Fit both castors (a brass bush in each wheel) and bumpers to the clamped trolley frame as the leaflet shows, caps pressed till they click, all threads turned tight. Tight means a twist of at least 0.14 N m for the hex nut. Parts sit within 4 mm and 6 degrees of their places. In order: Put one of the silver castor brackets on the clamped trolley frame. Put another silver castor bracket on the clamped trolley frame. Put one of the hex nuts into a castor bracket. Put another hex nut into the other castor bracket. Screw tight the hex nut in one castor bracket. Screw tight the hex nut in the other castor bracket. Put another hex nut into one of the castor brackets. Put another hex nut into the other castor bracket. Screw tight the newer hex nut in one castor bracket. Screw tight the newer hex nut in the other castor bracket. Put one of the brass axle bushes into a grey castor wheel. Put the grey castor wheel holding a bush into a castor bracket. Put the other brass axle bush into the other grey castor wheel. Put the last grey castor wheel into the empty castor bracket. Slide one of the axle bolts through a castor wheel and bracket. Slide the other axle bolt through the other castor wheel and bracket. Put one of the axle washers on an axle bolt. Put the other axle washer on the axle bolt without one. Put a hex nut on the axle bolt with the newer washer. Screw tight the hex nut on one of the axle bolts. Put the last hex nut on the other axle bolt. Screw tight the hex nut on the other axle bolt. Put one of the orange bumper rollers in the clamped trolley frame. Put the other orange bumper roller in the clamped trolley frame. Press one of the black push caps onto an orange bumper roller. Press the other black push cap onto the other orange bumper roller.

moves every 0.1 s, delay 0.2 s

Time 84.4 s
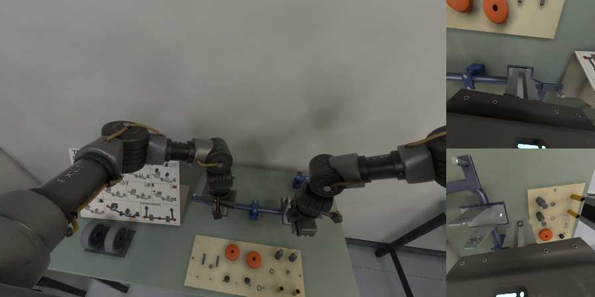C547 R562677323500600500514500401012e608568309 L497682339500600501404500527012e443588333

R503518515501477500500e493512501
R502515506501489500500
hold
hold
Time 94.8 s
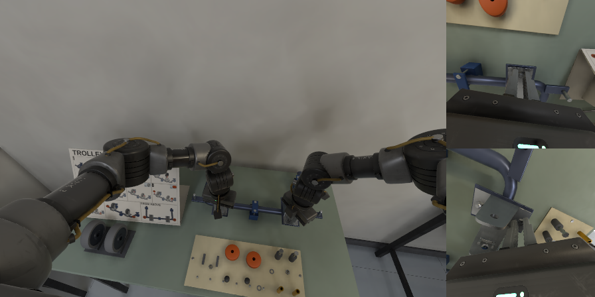C547 R564687332500600500549500413012e603574310 L497687342500600500404500527012e443597329

R500500500500521500500 L500499500499520500500
R500500499500537500500 L499499500500536500500e503488506
R500500499500551500500 L499499500500551500500
R500500499500559500500 L499499500500559500500
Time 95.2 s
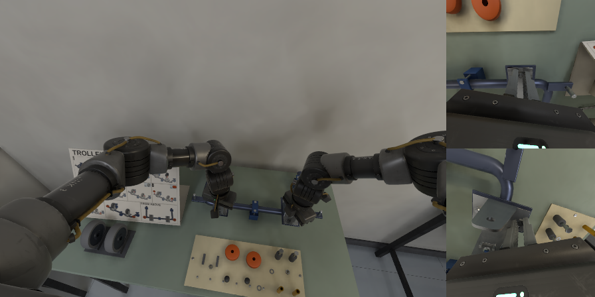C547 R564687332500600500525500403012e604576309 L497687342500600500414500550012e443595330

R500500499500563500500 L499499500500563500500
R500500499500564500500 L499499500500564500500
R500500498500565500500 L499499500501564500500e508481507
R500500498500564500500 L499499500501564500500
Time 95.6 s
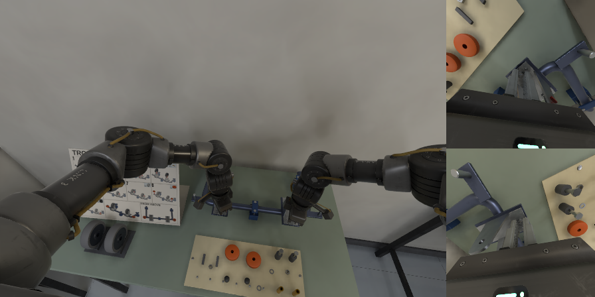C547 R564687332500600500446500416012e607582305 L497687342500600499478501598012e444590332

R500499498499564500500 L499498500500564500500
R500499498499564501500 L499498500500564500500
R500499498499564500500 L499498500501564500500
R499499498500564500500 L499498500501564500500e512481504
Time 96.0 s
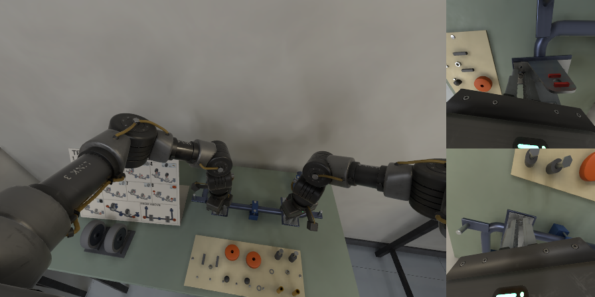C547 R564687332500600500401500487012e608588302 L497687342500600499560501580012e448583334

R499499498499563500500 L499498500501563500500e510486503
R499499498499564500500 L499498500500564500500e505493501
R499499498499564500500e500505497 L499498500500564500500e502497500
R498499498500564500500e501502499 L499498500500564500500e501498500
